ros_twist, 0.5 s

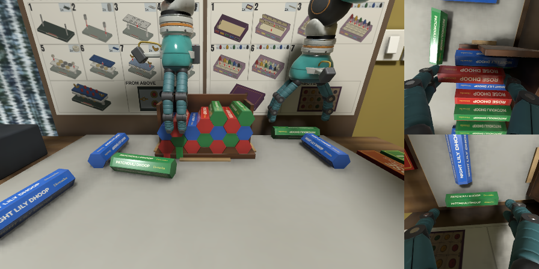R 648 -249 77, 17 -1 -99, 5 100 0, 121, tips 0 -70 146, 12 68 147, -12 68 147. L 563 47 98, 0 0 -100, 100 -1 0, 110, tips 0 64 146, 12 -64 147, -12 -63 147. Base. Head 0 21. Camera 194 0 194, 94 0 -35, 0 -100 0

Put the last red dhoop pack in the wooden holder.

right_twist: {linear: {x: 0.000, y: -0.001, z: 0.000}, angular: {x: 0.00, y: 0.00, z: 0.00}}
right_gripper: {position: 0.120}
right_thumb: {thumb_x: 0.000, thumb_y: 0.000, thumb_z: 0.000}
right_index: {index_x: 0.000, index_y: 0.000, index_z: 0.000}
right_middle: {middle_x: 0.000, middle_y: 0.000, middle_z: 0.000}
left_twist: {linear: {x: 0.010, y: 0.001, z: 0.024}, angular: {x: -0.02, y: -0.40, z: 0.00}}
left_gripper: {position: 0.118}
left_thumb: {thumb_x: 0.000, thumb_y: 0.017, thumb_z: -0.002}
left_index: {index_x: 0.000, index_y: -0.017, index_z: -0.002}
left_middle: {middle_x: 0.000, middle_y: -0.017, middle_z: -0.002}
cmd_vel: {linear: {x: 0.000, y: 0.000}, angular: {z: 0.000}}
head: {pan: 0.00, tilt: 0.00}
